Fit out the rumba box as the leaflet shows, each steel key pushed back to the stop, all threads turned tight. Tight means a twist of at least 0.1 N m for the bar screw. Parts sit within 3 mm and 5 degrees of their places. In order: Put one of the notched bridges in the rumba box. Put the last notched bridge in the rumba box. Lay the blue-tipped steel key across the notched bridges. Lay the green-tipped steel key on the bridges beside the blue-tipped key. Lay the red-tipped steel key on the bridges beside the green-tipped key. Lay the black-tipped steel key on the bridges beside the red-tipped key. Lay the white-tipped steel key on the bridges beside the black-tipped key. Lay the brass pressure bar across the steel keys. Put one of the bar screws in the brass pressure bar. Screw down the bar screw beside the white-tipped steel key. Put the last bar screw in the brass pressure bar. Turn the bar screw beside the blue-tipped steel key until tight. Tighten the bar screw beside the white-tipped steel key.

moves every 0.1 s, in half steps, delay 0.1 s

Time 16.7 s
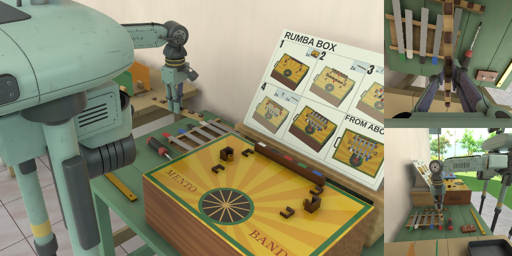C529 R486644542500600500435500424015e410578494

R512482463500564500500e493502496
R512482465500562500500e495502497
R512482465498562501500e496504499
R512484465498562501500e496506499
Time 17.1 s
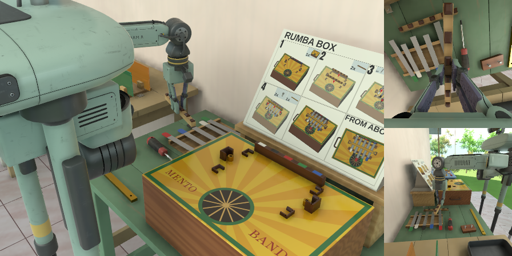C529 R489640534500600501407500462015e408578493

R512484463500564500500e496506499
R512484465500562500500e498506501
R514482464498564501500e501506504
R514484464498562501500e501506504
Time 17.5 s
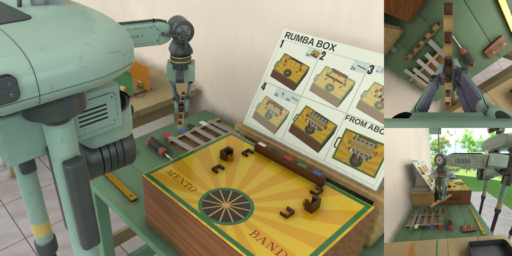C529 R491636527500600501400500508015e407579493

R512484465500562500500e501508504
R514484462500562500500e501508504
R514486462500562500500e505500503
R514486462498564501500e506490500
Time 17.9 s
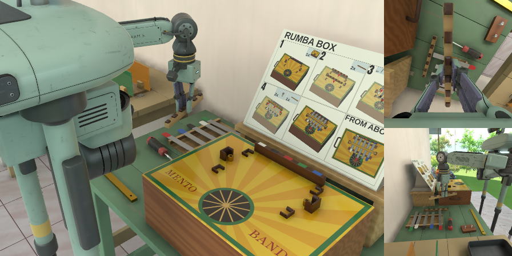C529 R494633519500600501414500552015e408581493

R514486464498564501500e505496503
R514486464500564500500e509508508
R514486464500562500500e509512510
R516486462500562500500e514510511
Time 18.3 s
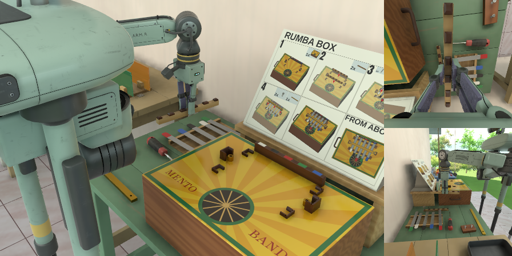C529 R497630511500600500447500585015e409580494

R516486462498562501500e512510511
R514488464498562501500e514512512
R514488464500564500500e517516514
R516488464500562500500e512492505
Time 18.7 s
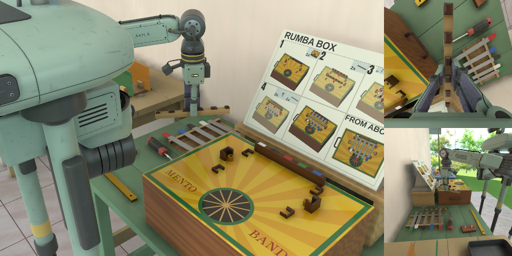C529 R500627503500600500491500600015e412583496

R516488464500562500500e512476498
R516488462500562500500e516486504
R516490464500562500500e518504511
R516488464498562501500e523508514
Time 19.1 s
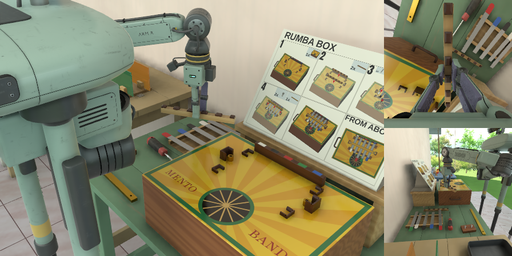C529 R504624495500600501537499593015e415581497

R516488462498562501500e516486504
R514490464500562500500e517482501
R516490464500562500500e524498510
R514492471500550500500e521508513
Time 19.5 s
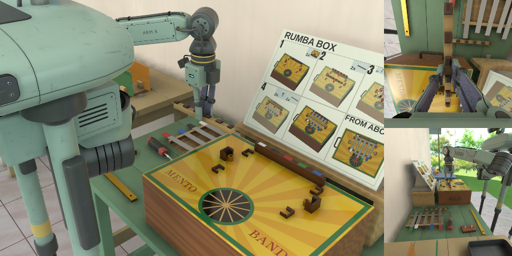C529 R507622487500600500574500567015e419579499

R507496488500524500500
hold
hold
hold
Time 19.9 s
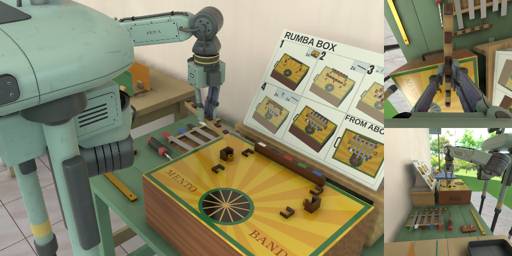C529 R509621484500600500588500548015e423580500

R506496484500524500500e512502505
R514492469500552500500e517484501
R518490461500564500500e526482503
R516490462500562500500e530498510
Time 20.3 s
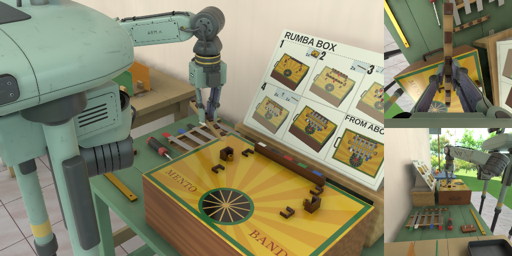C529 R510620481500600500595500531015e425579501

R516490464498562501500e536512516
R516490464498564501500e534498509
R518492463500564500500e530482501
R518492461500564500500e533488505
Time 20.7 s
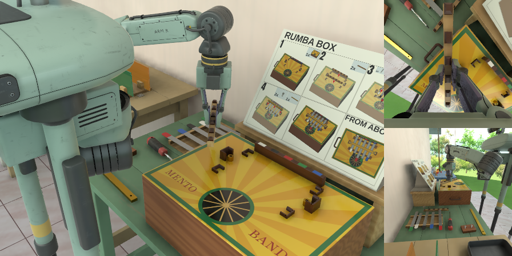C529 R514618473500600500599500485015e431579503

R518492461500562500500
R516492464499562498500
R516492464499562498500e539500505
R518494463498564501500e533482498
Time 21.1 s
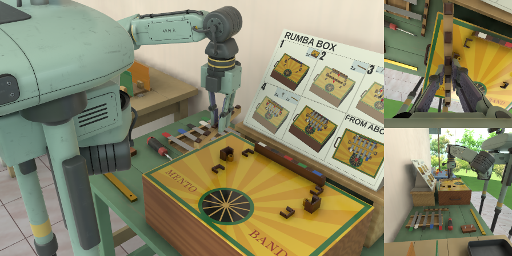C529 R518616465500600501582500442015e440579505

R518494461500562500500e540490500
R516496464500562500500e548510506
R516496464500562500500e552514507
R518496463500560500500e539486497
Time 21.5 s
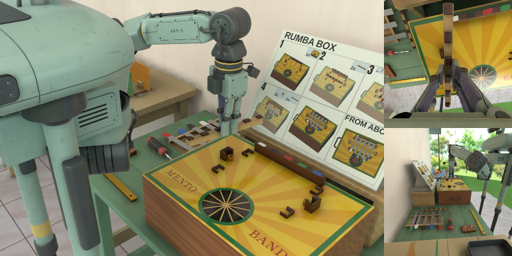C529 R521615457500600500546500411015e449578505

R518498461500562500500e538484495
R518500461498564501500e548504500
R518502463498562501500e556520504
R518504463500562500500e559520501
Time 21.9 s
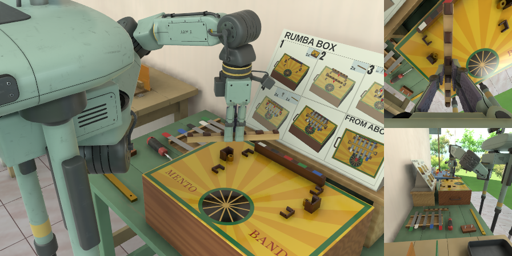C529 R525615448500600500501500400015e459577505

R519506459499562498500e562524498
R520512456499562498500e565526495
R521524452500562500500e569526492
R522536449500560500500e571526487
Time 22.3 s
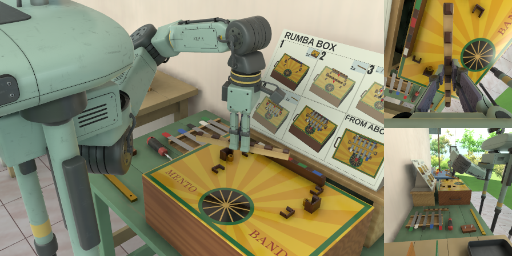C529 R529616440500600500457500410015e472582505

R520550454500548500500e560534490
R515560466499536498500e542538494
R509560481498520499500e520534498
R503544495498508501500e505526503
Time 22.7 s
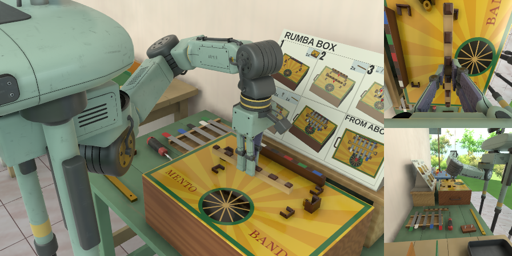C529 R533626431500600501427500431015e485588503

R500524500500502500500
hold
hold
hold
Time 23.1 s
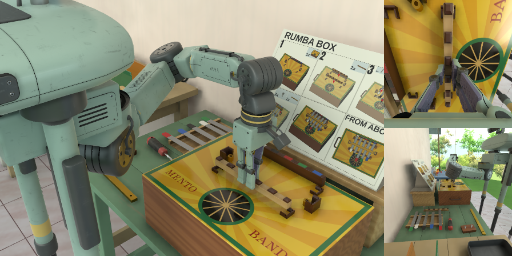C529 R534632430500600500425500434015e485592503

hold
R500512500
R501522498
R501524498
R500518500
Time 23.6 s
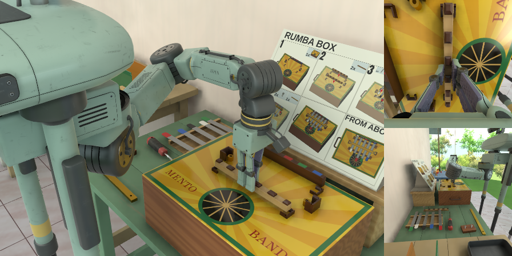C529 R534635430500600500425500434015e486593503

hold
hold
R500502500500498500500
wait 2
R500502500500500500510
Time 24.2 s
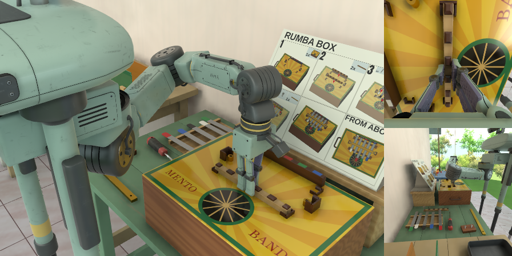C529 R534637430500600500425500434015e486595504

hold
hold
hold
R500496500
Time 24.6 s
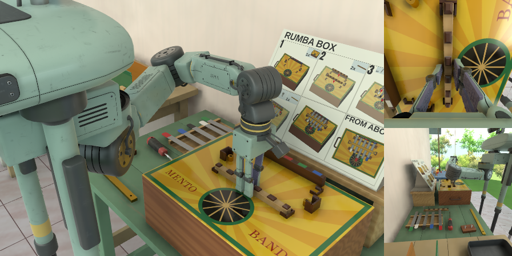C529 R534637430500600500425500434025e485595504

R500480500
R501462502500498500500e499476496
R498446509500490500500e491464497
R496436520500480500500e477460501
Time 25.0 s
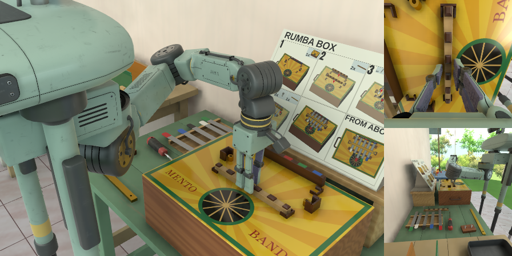C529 R534633430500600500425500433025e485593503

R492444536500464500500e462466505
R487458548500450500500e445472510
R487470552500440500500e438474510
R486482550500438500500e438476508
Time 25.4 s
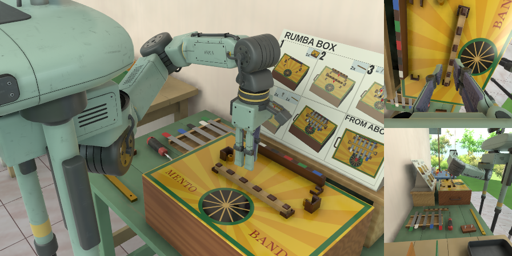C529 R532622436500600500444500417025e478585504

R488490550501438502500e439476506
R490496549501438502500e443482505
R489498547500438500500e444486502
R487500548500436500500e444486500
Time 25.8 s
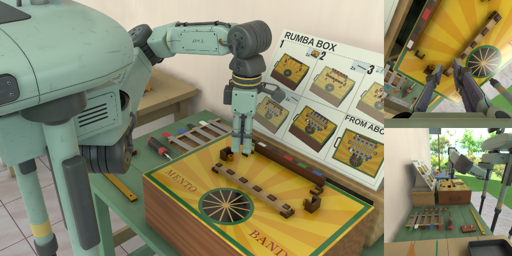C529 R529619447500600500486500401025e465581506

R487502548500436500500e445484498
R489504547500438500500e446484495
R487506548500438500500e448484493
R487506548500438500500e452484492
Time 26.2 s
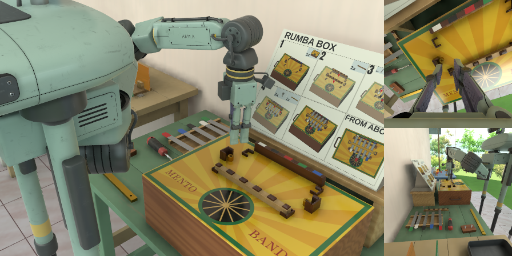C529 R527619457500600500533500406025e453578506

R489506547500438500500e455484491
R489508547501440502500e459484489
R489508545501438502500e461484489
R489508545502438499500e461486489
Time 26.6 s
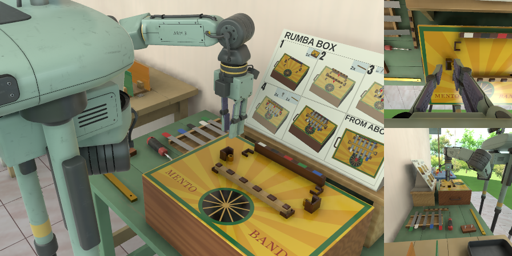C529 R524621467500600499571500430025e443575504

R487510548502438499500e463486488
R487512548500438500500e465486488
R489510547500438500500e474504495
R489510545500438500500e482522503
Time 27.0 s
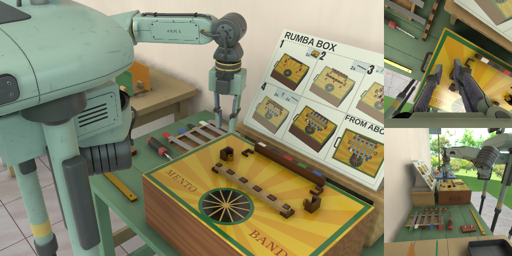C529 R522623477500600500595500469025e435572501

R489512545500438500500e479514500
R489514547502438499500e477496492
R489514547502438501500e478484488
R491514545500438500500e484504496
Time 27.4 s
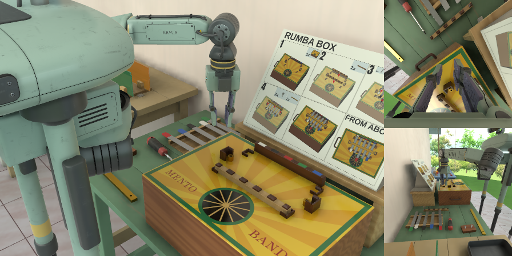C529 R519626487500600500599500515025e430574501

R491516545500438500500e487524506
R491518545500438500500
R492518544500438500500
R492518544500438500500e491490492
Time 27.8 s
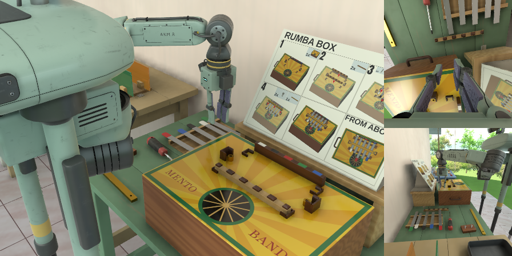C529 R517629497500600500582500557025e427576501

R492520544500438500500e491488492
R492522542502438499500e496510501
R494524542502438499500e497530509
R495528539500438500500
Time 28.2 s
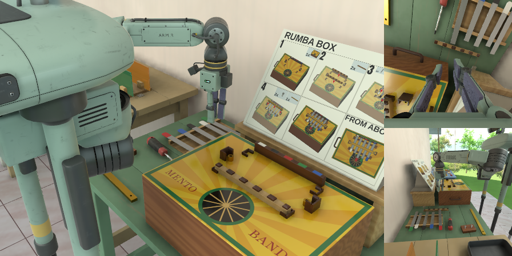C529 R516633506500600500548500588025e425576500

R499532538500438500500
R500534534500438500500
R502538529500438500500e509498502
R505542524501438502500e509496502
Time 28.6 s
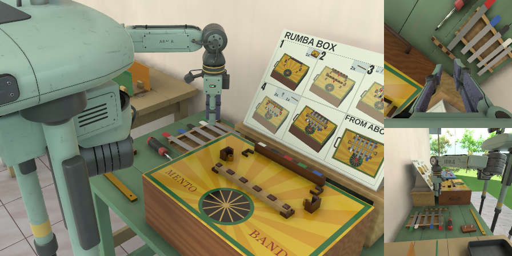C529 R515640514500600500504500600025e425580501

R509544516501438502500e512502505
R512550511502438499500e512508507
R514556506502442499500e515510508
R516562506500446500500
